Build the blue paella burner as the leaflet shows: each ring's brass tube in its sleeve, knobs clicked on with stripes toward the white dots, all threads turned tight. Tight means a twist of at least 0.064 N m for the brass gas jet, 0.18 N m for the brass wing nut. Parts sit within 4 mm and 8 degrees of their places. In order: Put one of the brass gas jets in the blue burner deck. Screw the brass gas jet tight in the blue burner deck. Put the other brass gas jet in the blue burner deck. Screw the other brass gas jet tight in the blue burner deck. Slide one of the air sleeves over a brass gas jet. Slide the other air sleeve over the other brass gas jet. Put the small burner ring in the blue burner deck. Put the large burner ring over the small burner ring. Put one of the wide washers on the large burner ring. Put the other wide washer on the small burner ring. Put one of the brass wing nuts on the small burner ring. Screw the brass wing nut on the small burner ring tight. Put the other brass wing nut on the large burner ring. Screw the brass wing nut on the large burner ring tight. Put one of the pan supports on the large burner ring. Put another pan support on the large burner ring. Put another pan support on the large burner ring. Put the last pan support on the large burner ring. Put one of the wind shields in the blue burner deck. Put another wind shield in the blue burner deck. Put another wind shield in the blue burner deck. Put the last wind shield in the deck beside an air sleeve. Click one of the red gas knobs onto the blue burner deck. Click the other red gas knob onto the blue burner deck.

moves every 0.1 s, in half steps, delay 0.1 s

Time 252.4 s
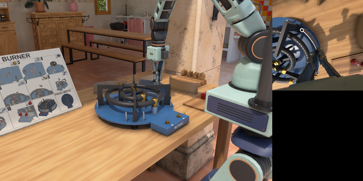C520 R525594526500600501569499573004e545465464

hold
hold
hold
hold
R500480500
R501458502500498500500
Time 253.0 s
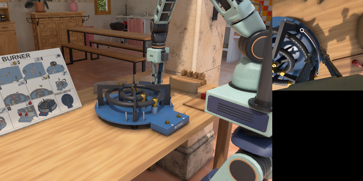C520 R525595526500600501569499573018e545465464

R499452511500492500503
R493462527500482500500
R487476562499462498500
R482486595499442498500
R478496617500424500503
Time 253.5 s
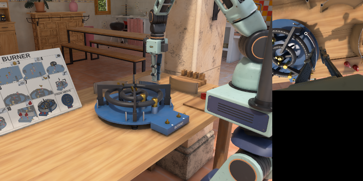C520 R523584536501600501551498586018e547464470

R476500626499414502500
R477500628499410502500
R475502628501408502500
R474504626501412502500
R477510621501418502500
